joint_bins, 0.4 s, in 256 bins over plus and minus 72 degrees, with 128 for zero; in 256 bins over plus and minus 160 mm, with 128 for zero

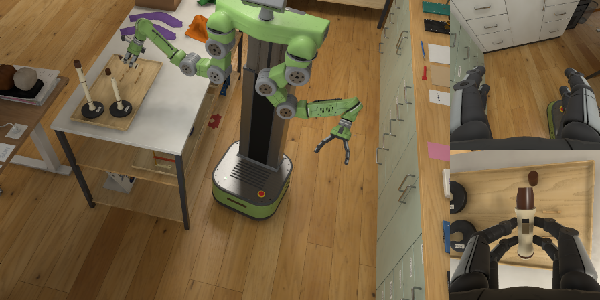R joints 91 1 68 54 58 -124 124, 135 -742 126, 24 -38 -89, -95 -28 -14, 19, tips 18 -16 144, 18 19 145, -18 19 145, -18 -18 144. L joints 104 -52 79 82 117 -151 67, 204 463 80, 77 -1 -64, -4 -100 -3, 126, tips 18 74 147, 18 -74 147, -18 -74 147, -18 74 147. Torso joints 642. Base. Camera 1514 566 1607, -56 -29 -78, -46 89 1

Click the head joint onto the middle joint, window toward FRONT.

111 101 135 165 107 149 130 9 128 128 128 128 128 128 128 128 128 128 128 128 128 128 128 128 128 128 128 255 128 128 128 128 128 128 128 128 128 128 128 128 128 128 128 128
